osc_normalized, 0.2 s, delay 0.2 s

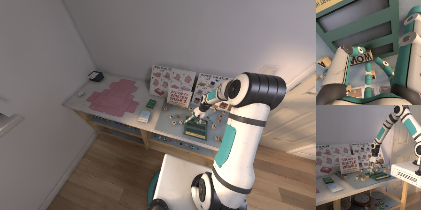R 557 30 47, 0 0 -100, 95 31 0, 36, tips 0 -26 146, 111 -36 131, 15 21 146, -15 22 146, -111 -36 130. Base. Camera 15 210 828, 59 19 -78, 30 -95 0

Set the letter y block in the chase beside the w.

[-0.037, 0.178, 0.047, -0.001, 0.000, 0.471, 0.56, 0.000, -0.009, 0.007, 0.000, 0.000, 0.000, 0.008, 0.004, 0.007, -0.003, 0.003, 0.009, -0.014, -0.001, -0.009, 0.000, 0.000, 0.000]
